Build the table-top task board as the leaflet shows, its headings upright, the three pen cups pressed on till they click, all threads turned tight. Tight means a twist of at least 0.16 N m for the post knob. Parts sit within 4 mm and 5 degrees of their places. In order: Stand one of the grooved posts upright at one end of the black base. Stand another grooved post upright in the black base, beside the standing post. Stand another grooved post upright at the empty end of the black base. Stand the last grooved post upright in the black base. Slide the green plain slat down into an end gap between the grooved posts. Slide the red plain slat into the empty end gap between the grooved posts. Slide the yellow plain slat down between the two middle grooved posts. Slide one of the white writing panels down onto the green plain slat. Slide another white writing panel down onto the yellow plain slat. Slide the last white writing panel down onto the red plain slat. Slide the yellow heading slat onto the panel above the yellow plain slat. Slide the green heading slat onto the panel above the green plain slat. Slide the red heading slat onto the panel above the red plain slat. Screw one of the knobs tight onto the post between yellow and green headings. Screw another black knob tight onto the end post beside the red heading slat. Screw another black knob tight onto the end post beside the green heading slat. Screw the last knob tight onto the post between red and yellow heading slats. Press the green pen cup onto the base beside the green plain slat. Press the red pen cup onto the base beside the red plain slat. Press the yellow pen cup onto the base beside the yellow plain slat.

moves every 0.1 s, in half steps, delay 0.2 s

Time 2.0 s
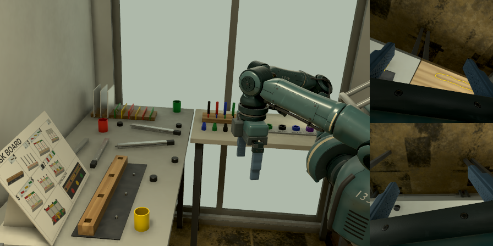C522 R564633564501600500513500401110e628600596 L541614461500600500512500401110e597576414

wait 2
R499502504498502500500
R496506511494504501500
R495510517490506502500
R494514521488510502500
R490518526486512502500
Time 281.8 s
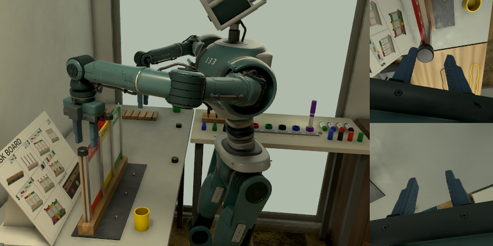C522 R458648666500600501534499594044e517586711 L436617497500600500588500452044e502564463

L620492524
L622498526
L620504524e572508471
L614506523e567510476
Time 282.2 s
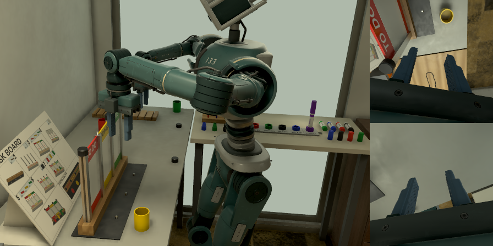C522 R458648666500600501534499594044e517586711 L461614501499600500588501452044e517564454

L593508519e554510483
L565506513e536512488
L534504506e517508495
hold
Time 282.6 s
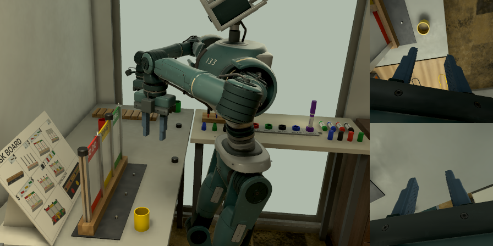C522 R458648666500600501534499594044e517586711 L483615505499600500588501452044e531566448

hold
hold
B500500499
B497496493
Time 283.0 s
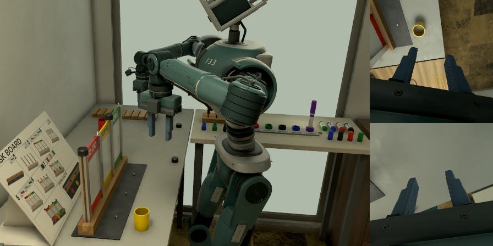C522 R458648666500600501534499594044e517586711 L486615506500600500588500452044e533567448

B492488480
B486481467
B481475456
B479471450
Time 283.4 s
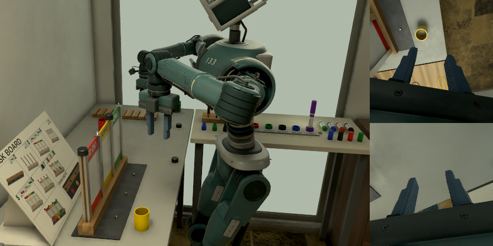C522 R463648673500600501537499593044e522586715 L484616512501600501585500448044e530567451

B478470448
B479472451
B482476457
B487482467
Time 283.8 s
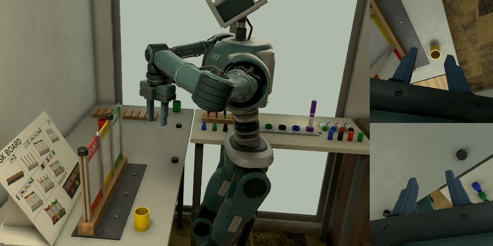C522 R485648699500600501551499586044e549586731 L482615537501600500577500436044e519567468

B492489480
hold
hold
hold
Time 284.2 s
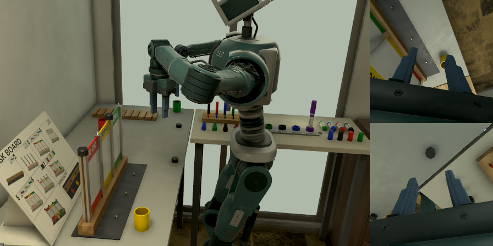C522 R500648713500600500558500581044e569586740 L483615551500600500571500429044e512567482

hold
hold
hold
hold
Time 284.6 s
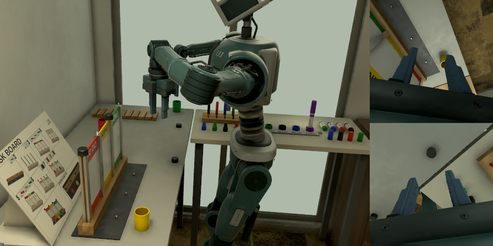C522 R499648712500600501558499581044e569586739 L482615550500600500571500430044e512567481

R500516500500480500500
R500532500500458500500
R498536500500436500500
R498534500500418500503
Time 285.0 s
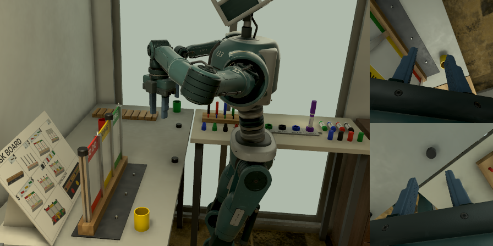C522 R499651712500600500549499587044e569586740 L482615550500600500571500429044e512567481

R500534500500410500500
R500534500500410500500
R500534500500410500500
R500534500500408500500
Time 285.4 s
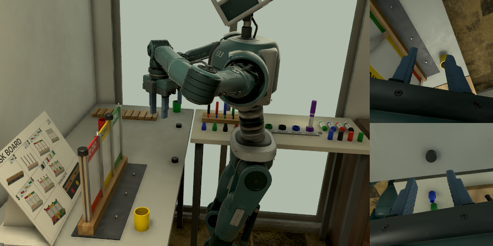C522 R499658712500600500489500599047e567585740 L482615550500600500571500429044e512567481

R500534502500408500500
R500534500500410500500
R500536500500412500503
R500536500500418500500
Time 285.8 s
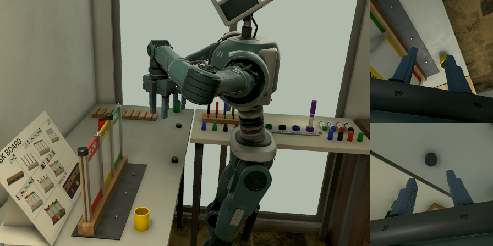C522 R499666712501600500428500569047e564584740 L482615550500600500571500429044e512567481

R500538500500442500500
R500540500500468500500
R500526500500486500500
R500508500
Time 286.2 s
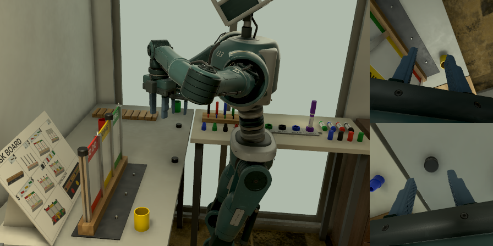C522 R499675712500600500403500524050e560584740 L482615550500600500571500429044e512567481

hold
hold
R500522502498502500500
R500542502498502500496
R500548500
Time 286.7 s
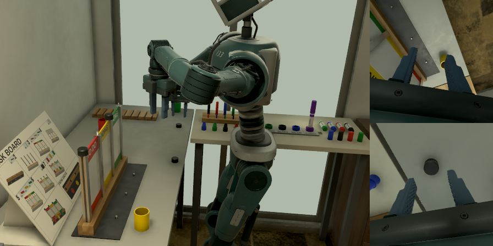C522 R499677712500600500402500521050e558584740 L482615550500600500571500429044e512567481

R500544500500502502495e477510496
R500540500e483514497
R500534500500500500500
R498518500
